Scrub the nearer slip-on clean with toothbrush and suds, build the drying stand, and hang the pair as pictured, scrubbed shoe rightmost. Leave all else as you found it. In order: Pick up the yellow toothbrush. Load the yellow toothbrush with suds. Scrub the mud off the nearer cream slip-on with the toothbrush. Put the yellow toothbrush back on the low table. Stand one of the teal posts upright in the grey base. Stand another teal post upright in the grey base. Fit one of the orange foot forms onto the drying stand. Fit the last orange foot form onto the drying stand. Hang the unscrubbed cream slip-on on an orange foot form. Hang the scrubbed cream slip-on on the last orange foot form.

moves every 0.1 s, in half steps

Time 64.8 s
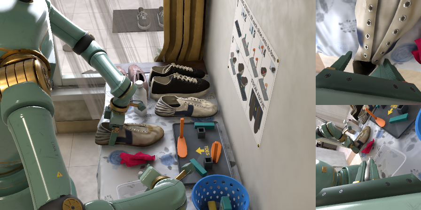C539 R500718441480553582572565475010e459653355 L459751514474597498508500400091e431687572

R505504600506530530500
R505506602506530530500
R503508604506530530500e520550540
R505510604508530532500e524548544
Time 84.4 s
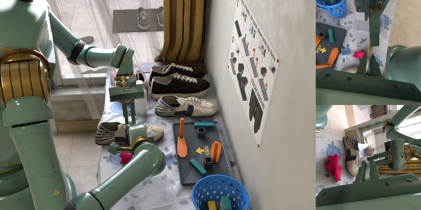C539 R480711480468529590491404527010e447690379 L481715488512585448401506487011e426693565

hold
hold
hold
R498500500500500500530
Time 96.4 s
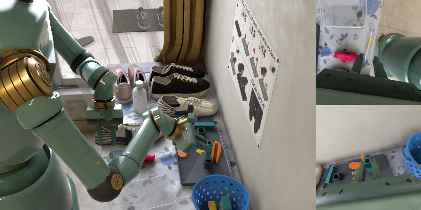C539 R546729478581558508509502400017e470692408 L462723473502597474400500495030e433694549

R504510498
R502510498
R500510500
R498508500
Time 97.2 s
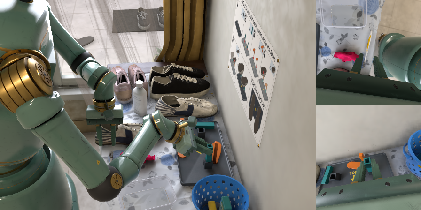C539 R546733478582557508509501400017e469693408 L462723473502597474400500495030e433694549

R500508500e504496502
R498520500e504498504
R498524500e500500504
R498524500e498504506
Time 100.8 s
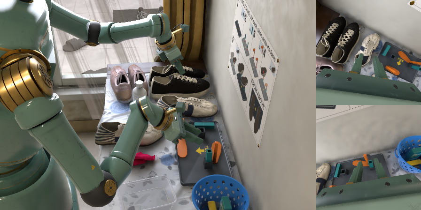C539 R537718477582557508509501400032e466694405 L524703553539591514534500406030e441678575

hold
hold
hold
L498498498500500500500
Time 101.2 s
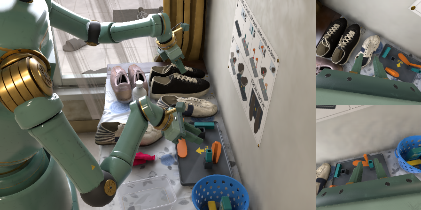C539 R537718477582557508509501400032e466694405 L524703554540591515535500406030e441678575

B500501499
B501506491
B501515476
B502524459
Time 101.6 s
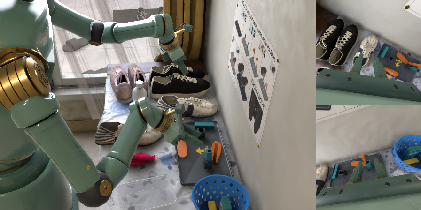C539 R536718474582557504504501400032e463694405 L527703551540591513530500405030e444678576

B503532446
B504538437
B505540433
B505539435
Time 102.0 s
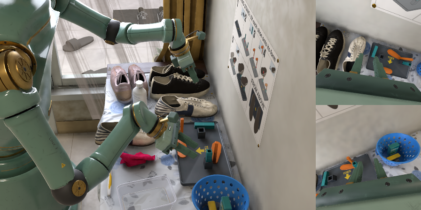C539 R532718460581557489485501401032e448694406 L538703537542591505512500401030e460678577

B504535443
B502528454
B501518469
B501508486
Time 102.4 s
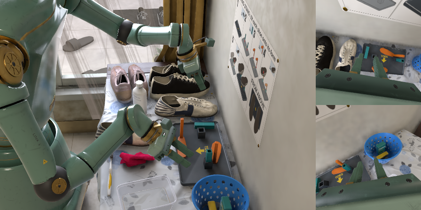C539 R528718452579557479473501404032e436694408 L543703528542591500500500400030e472678576

hold
hold
hold
hold
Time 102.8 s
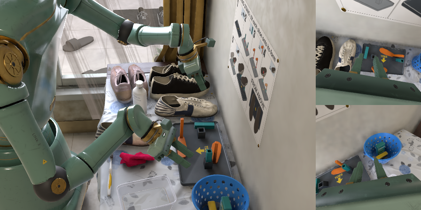C539 R528718452579557479473501404032e436694409 L543703528542591500500500400030e472678576

hold
R500496500 L500502500
Re502512500 L500512500e498520492
Re506524500 L498522500e496540486
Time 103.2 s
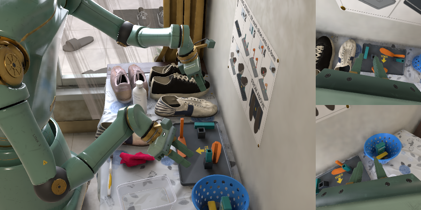C539 R528718452579557479473501404032e436695409 L543705527542591500500500400030e472679576

Re508534500 L498530500e498552486
R500496500e508536502 L500528500500500500500e500550486
R498498502e508532502 L500524500e498548482
Re506524502 L500514500e496540480
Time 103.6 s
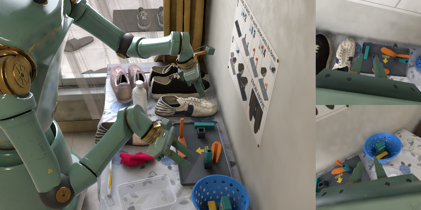C539 R528718452579557479473501404032e438702409 L543711528542591500500500400030e471690573

Le492526478
R500498500
L498498500
hold
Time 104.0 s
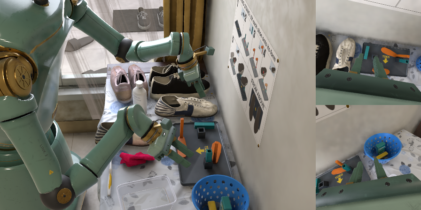C539 R528718452579557479473501404032e438703409 L543711528542591500500500400030e471694570

hold
L500534500
L500570498500500498500
L500588498
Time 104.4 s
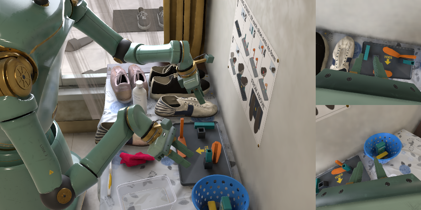C539 R528718452579557479473501404032e438703409 L543719527542591500500500400030e468695571

L500584498
L502566500
L500544500
L498522500
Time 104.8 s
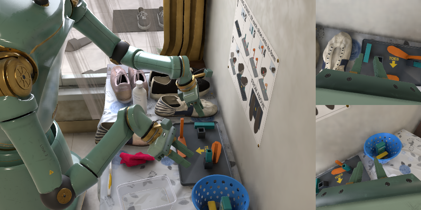C539 R528718452579557479473501404032e438703409 L543733527542591500500500400030e465697572

hold
hold
L500498500
hold
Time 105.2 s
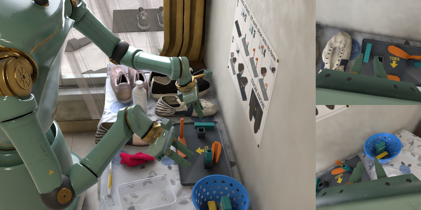C539 R528718452579557479473501404032e438703409 L543734527542591500500500400030e465698572

hold
hold
L500496500
hold
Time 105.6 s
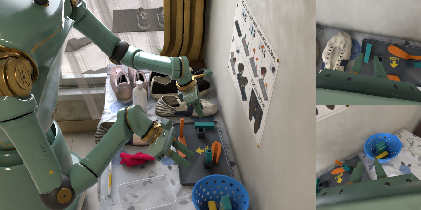C539 R528718452579557479473501404032e438703409 L543734527542591500500500400030e465697572

hold
hold
L498532500
L498562500502500500500
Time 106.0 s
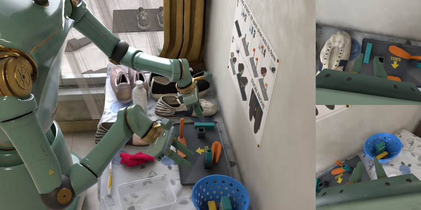C539 R528718452579557479473501404032e438703409 L543739527542591500500500400030e465698572

L496568500
L496556500
L498538500500502498500
L500520500
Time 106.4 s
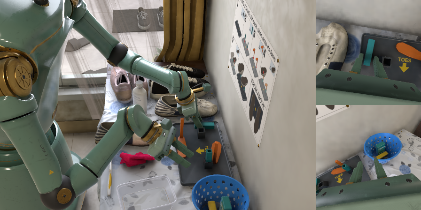C539 R528718452579557479473501404032e438703409 L543749527543590500499501400030e463699571

L498508502
hold
hold
L500498500
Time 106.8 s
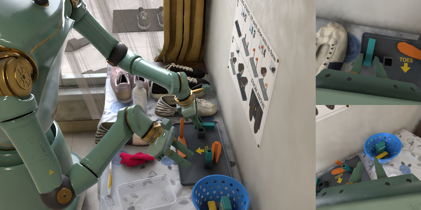C539 R528718452579557479473501404032e438703409 L543750527543590500499501400030e462699571

L500498500500500500470
hold
hold
hold
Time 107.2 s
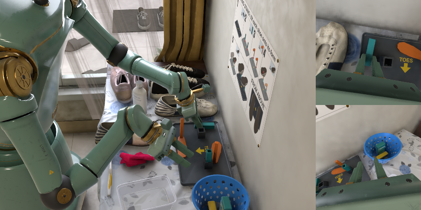C539 R528718452579557479473501404032e438703409 L543750527543590500499501400017e463699571

hold
hold
L500464500498498500500
L500430498494496502500e510492508
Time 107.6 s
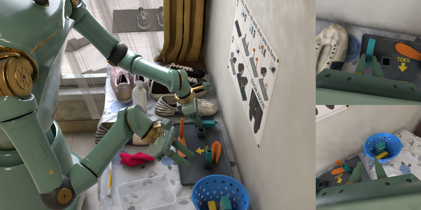C539 R528718452579557479473501404032e438703409 L543745527543590500500499400017e463699572

L500428498486490502500
L500444494476482504500
L502464490464474508500
L502478488456468510500
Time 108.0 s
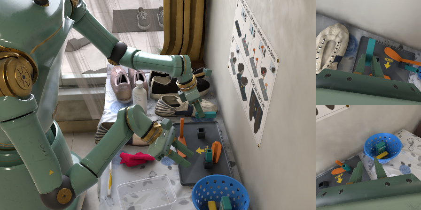C539 R528718452579557479473501404032e438703409 L543735525540591487516479403017e463699573

L502486488454466512500
L502486488454468514500
L500488490454468518500
L500488490456468522500
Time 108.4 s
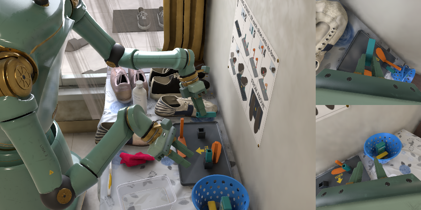C539 R528718452579557479473501404032e438703409 L544732523535587465542452423017e460701572

L500486488456468524500
L500484488458470526500
L500486490458472528500
L500486490458472530500
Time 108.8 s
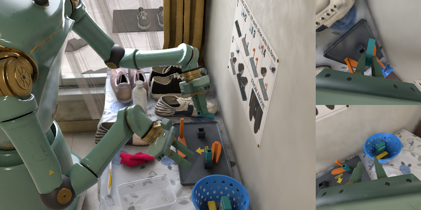C539 R528718452579557479473501404032e438703409 L544730521529580448564443448017e460701571

L500484490460474532500
L500484490460476534500
L500484490462476538500
L500484490464478540500
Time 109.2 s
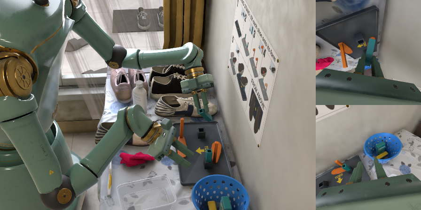C539 R528718452579557479473501404032e438703409 L544726518520567428587455482017e462700569

L498482490464480542500
L498484492464482542500
L500484492466484542500
L500488492470486542500
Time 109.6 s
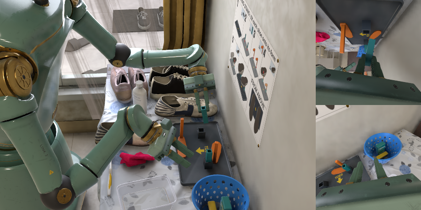C539 R528718452579557479473501404032e438703409 L544723516512551415598483503017e465698569

L498500494476490536500
L498512496484494526500
L500518498490496514500
L500516498
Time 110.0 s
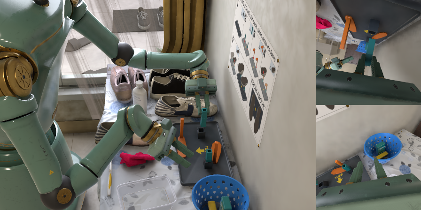C539 R528718452579557479473501404032e438703409 L544726516508542410600500508017e468696568

L498510500
hold
hold
hold
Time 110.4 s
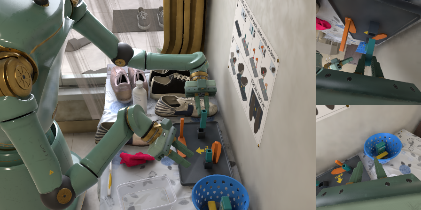C539 R528718452579557479473501404032e438703409 L544727516508543410600500508017e467697567

L498504498
L496510498
L496514496
L496514496
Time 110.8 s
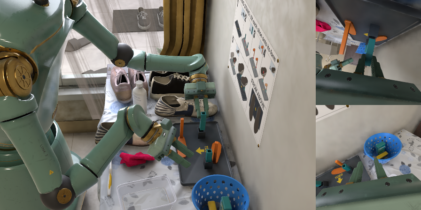C539 R528718452579557479473501404032e438703409 L543730515508543410600500508017e467697567

L496516498
L496516498
L498510498
L498510498
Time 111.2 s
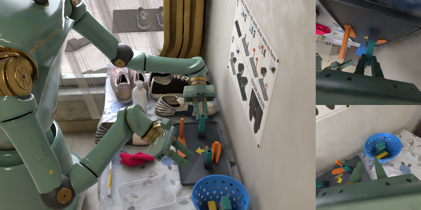C539 R528718452579557479473501404032e438703409 L543733515508543410600500508017e467697566

hold
hold
hold
L500508498
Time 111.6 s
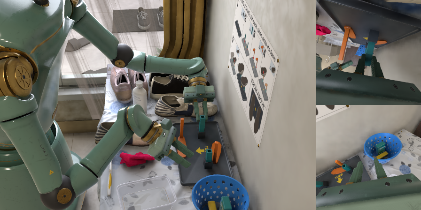C539 R528718452579557479473501404032e438703409 L543733515508543410600499508017e467697566

L498518498
L498524498
L498524498
L498520500
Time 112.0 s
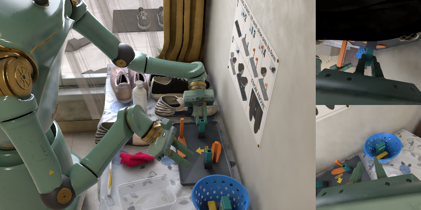C539 R528718452579557479473501404032e438703409 L543738515508543410600499508017e468696565

L498514500
L498506498500500500500
hold
hold
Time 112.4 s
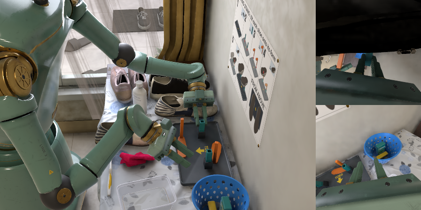C539 R528718452579557479473501404032e438703409 L543739515508543410600499508017e469696565

R500500500500500500496 L498506498500500500538
hold
hold
R498496500
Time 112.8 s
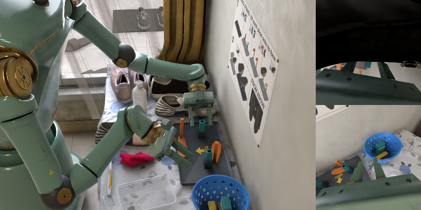C539 R528718452579557479473501404028e438703409 L543740515508543410600499508055e469696564

L500498502
hold
R506500506496492506500 L498486514
R516500518490478518500 L494462536
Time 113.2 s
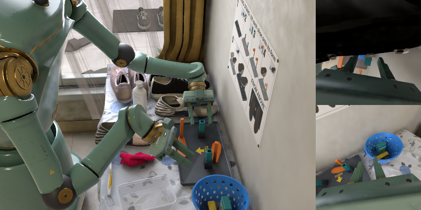C539 R529718453578559481478498403028e439703409 L543738517508543410600499508055e469696565

R524500528484466528500 L482444546500502496500
R526500532482460532500 L466438536498504492500
R528500532482456532500 L446438516494508486500
R528498534484454532500 L428440496492510482500e432536518
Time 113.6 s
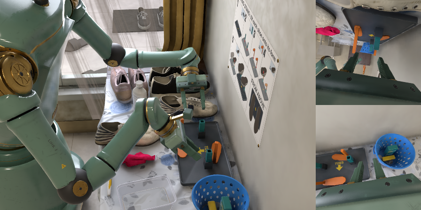C539 R535718460567574494510484402028e450698410 L534725523508541409599491505055e459701574

R526498534486452530500 L418442483492512478500
R526498534488450528500 L414442477490512476500
R526498534490450526500 L412444477490512476500
R528496534492448526500 L412444475490512478500e430522504
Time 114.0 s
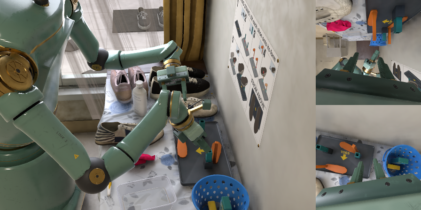C539 R541718467550586509549481415028e462690412 L516713518508535407597474499055e443708576

R528496532494448524500 L414444477490512478500e434518498
R526496532498446520500 L418446477490510478500e438514498
R524496534500446518500 L432454482492508480500e450508500
R526494534502444518500 L450466486494506486500e464504498
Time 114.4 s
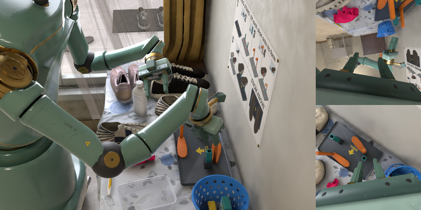C539 R547718475529593523580489442028e472681418 L501703514507529405591460495055e430711576

R526492532504446516500 L470480492496506492500e480502498
R526494530506448512500
R520494526506456510500 L496498500
R514496518504468506500
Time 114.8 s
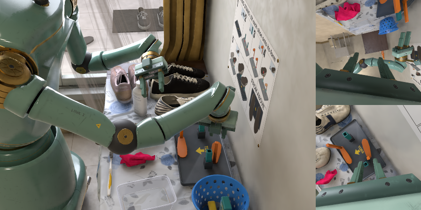C539 R551717481510594534596499474028e480672429 L498701513506528404590458493055e427711576

R508496510502482502500
hold
hold
hold
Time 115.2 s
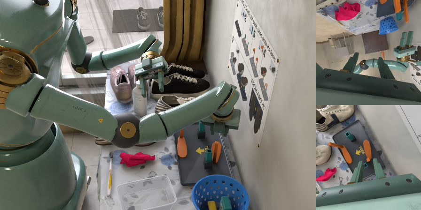C539 R552717482508593535598500479028e482669432 L498701513506528404590458493055e427711576

hold
hold
hold
R500498498
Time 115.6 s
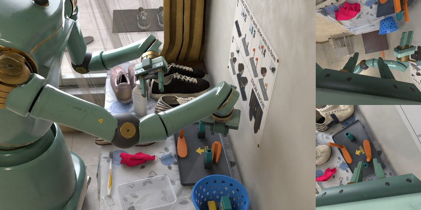C539 R552717482508593535598500478028e482669432 L498701513506528404590458493055e427711576

hold
hold
hold
R498532508
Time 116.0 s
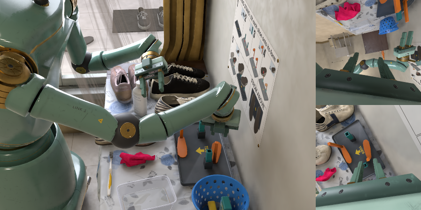C539 R552717482508593535598499478028e482669432 L498701513506528404590458493055e427711576

R496564516500498500500
R496572514
R498560506
R498540502500500500500
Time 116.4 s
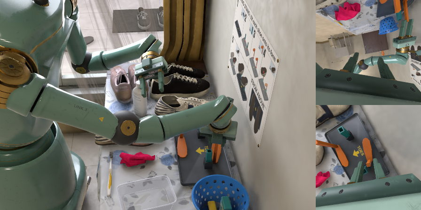C539 R552732484507594535598500479028e481672437 L498701513506528404590458493055e427711576

R500522502
hold
hold
R498498498
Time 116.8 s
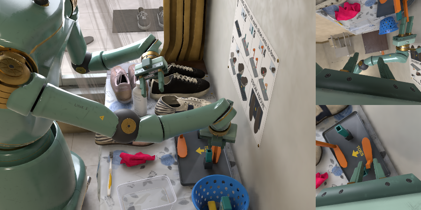C539 R552733484507594535598500479028e481672439 L498701513506528404590458493055e427711576

hold
hold
R500500500500500500472
hold
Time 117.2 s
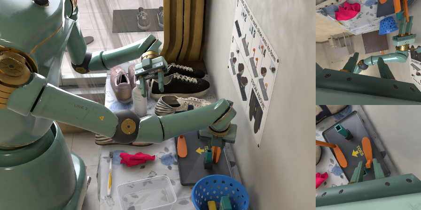C539 R552734484507594535598500479027e480672439 L498701513506528404590458493055e427711576

hold
hold
hold
hold
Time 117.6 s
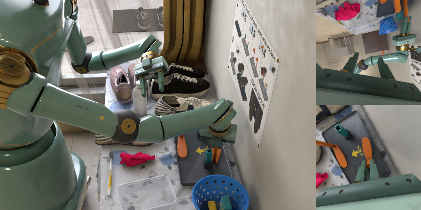C539 R552734484507594534598500479010e481672439 L498701513506528404590458493055e427711576

hold
hold
R498496502
hold
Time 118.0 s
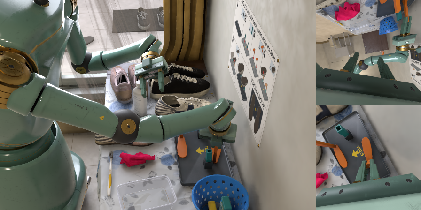C539 R552733485507594535598500479010e480672439 L498701513506528404590458493055e427711576

hold
hold
R492466500
R482434502
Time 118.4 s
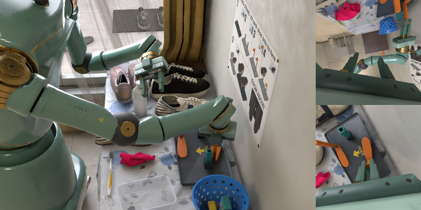C539 R551729485508594534598500479010e480673437 L498701514506528404590458493055e427711576

R458432504
R434448504e478528438
R414460505
R406468505504496500500
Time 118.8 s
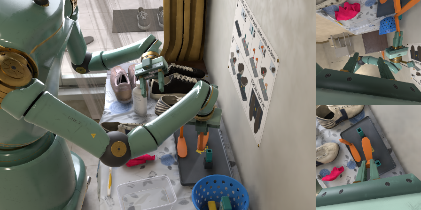C539 R537718485509593535598499479010e475678424 L498701513506528404590458493055e427711576

R414458505510494498500 L500498502
R430440504516490496500 L500496508
R444420502524488492500 L498492526
R452408498530484488500 L496486548
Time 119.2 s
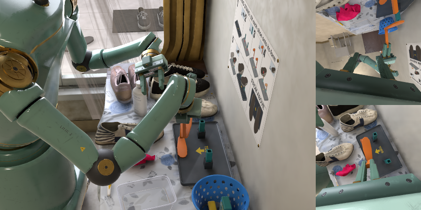C539 R524706486511588545599496484010e469681412 L498701516506528404590458493055e427710578

R450408498536482484500 L494478572e492484554
R446418498542482480500 L493474586498498500500e490480560
R440442496544480476500e426550466 L494480572e490480552
R438468496546480474500 L496488544e496486534
